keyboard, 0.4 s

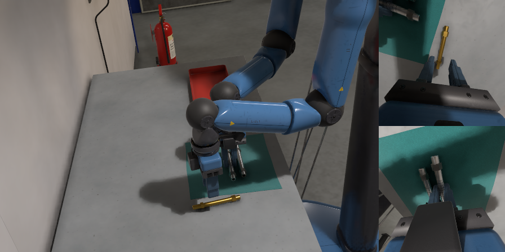R 29 825 998, 0 100 0, -100 0 -6, 14. L -29 776 842, 1 100 0, 23 0 -97, 36. Base. Camera 847, -6 57 82, 99 11 0

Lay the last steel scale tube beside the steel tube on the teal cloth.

R> d1 f6 z15
